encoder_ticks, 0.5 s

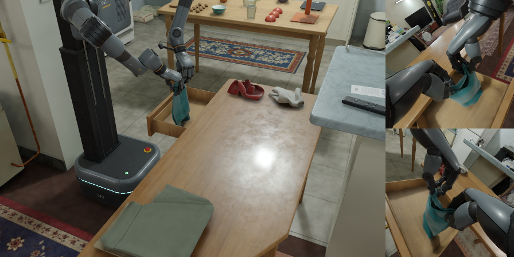R joints 80 54 -122 122 3 -38 113, 437 -21 813, -7 13 -99, 89 46 0, 0, tips 20 44 121, 25 61 124, 6 59 124, -13 54 121. L joints 80 64 -123 126 -1 -34 112, 439 57 830, -6 -14 -99, -89 46 -1, 0, tips 15 -41 123, 24 -56 125, 6 -57 126, -13 -49 121. Torso joints 661. Base. Camera 1189 -1383 1657, -36 74 -57, 90 43 -1
2955,2667,666,3437,2081,1613,3339,0,20,44,121,25,61,124,6,59,124,-13,54,121,2963,2776,645,3477,2036,1665,3323,0,15,-41,123,24,-56,125,6,-57,126,-13,-49,121,661,0,0,2048

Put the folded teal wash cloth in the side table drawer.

2899,2614,688,3296,2023,1667,3364,0,21,66,109,23,43,117,6,51,121,-13,54,121,2891,2717,693,3340,1983,1710,3346,0,21,-71,107,22,-36,116,6,-44,120,-13,-48,121,664,0,0,2048
